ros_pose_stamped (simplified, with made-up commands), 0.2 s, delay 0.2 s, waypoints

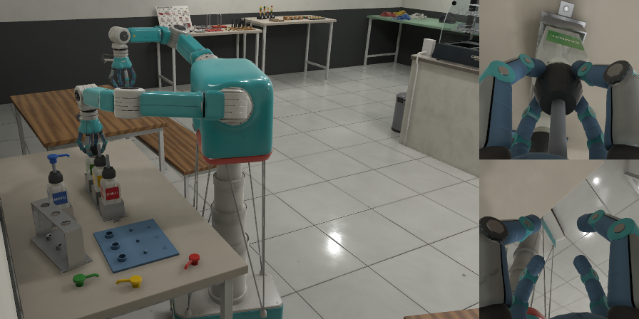R 399 -423 297, -1 0 -100, -93 -36 1, 49, tips 0 -31 123, 31 0 123, 0 31 123, -31 0 123. L 507 -24 154, 0 1 -100, -24 -97 -1, 38, tips 0 25 123, 26 0 122, 0 -27 123, -25 0 123. Base. Camera 302 1678 825, -18 -90 -39, -98 19 2
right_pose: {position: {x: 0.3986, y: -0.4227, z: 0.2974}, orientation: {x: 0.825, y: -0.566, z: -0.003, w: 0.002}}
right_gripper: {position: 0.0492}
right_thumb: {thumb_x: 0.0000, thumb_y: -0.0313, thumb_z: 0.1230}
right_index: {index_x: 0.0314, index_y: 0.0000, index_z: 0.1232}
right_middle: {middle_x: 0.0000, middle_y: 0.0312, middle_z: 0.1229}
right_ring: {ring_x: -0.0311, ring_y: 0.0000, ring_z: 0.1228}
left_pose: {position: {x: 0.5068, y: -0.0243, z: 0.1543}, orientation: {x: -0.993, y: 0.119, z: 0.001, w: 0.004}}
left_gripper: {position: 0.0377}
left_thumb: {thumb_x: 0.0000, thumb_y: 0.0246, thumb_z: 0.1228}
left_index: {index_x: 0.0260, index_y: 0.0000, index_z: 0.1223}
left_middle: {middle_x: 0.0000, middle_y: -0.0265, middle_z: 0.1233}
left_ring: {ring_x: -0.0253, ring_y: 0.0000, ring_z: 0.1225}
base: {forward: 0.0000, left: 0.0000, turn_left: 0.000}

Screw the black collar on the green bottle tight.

right_pose: {position: {x: 0.3995, y: -0.4234, z: 0.2974}, orientation: {x: 0.823, y: -0.568, z: 0.000, w: 0.005}}
right_gripper: {position: 0.0479}
right_thumb: {thumb_x: 0.0000, thumb_y: -0.0309, thumb_z: 0.1229}
right_index: {index_x: 0.0301, index_y: 0.0000, index_z: 0.1231}
right_middle: {middle_x: 0.0000, middle_y: 0.0305, middle_z: 0.1227}
right_ring: {ring_x: -0.0306, ring_y: 0.0000, ring_z: 0.1227}
left_pose: {position: {x: 0.5070, y: -0.0242, z: 0.1548}, orientation: {x: -0.991, y: 0.133, z: 0.000, w: 0.004}}
left_gripper: {position: 0.0252}
left_thumb: {thumb_x: 0.0000, thumb_y: 0.0251, thumb_z: 0.1228}
left_middle: {middle_x: 0.0000, middle_y: -0.0266, middle_z: 0.1233}
left_ring: {ring_x: -0.0254, ring_y: 0.0000, ring_z: 0.1226}
base: {forward: 0.0001, left: 0.0000, turn_left: 0.001}
